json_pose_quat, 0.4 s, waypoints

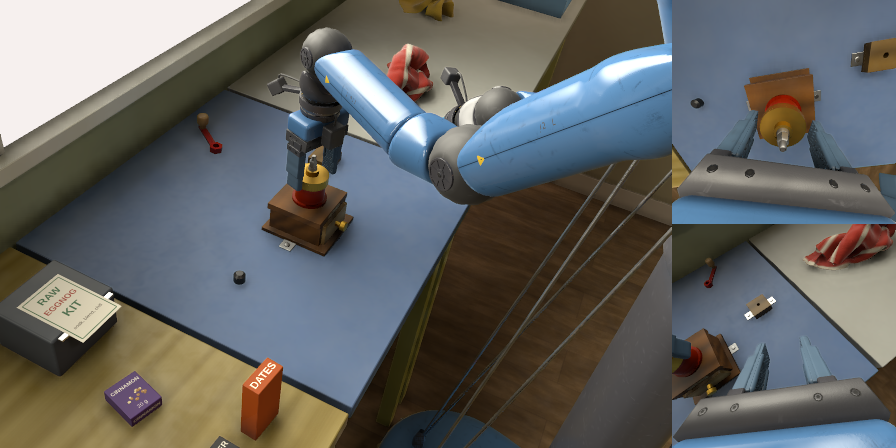R 309 -309 129, 52 -48 -71, -68 -73 0, 44. L 469 -181 116, 0 0 -100, -57 -82 0, 70. Base. Camera 328 749 813, 7 -76 -65, -97 -19 11
{"right": {"position": [0.309, -0.309, 0.129], "rotation": [0.140, 0.861, -0.337, 0.354], "gripper": 0.044}, "left": {"position": [0.469, -0.181, 0.116], "rotation": [0.000, 0.954, -0.299, 0.002], "gripper": 0.070}, "base": [0.000, 0.000, 0.000]}

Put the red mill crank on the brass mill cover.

{"right": {"position": [0.332, -0.311, 0.129], "rotation": [0.136, 0.862, -0.330, 0.360]}, "left": {"position": [0.469, -0.181, 0.134]}}
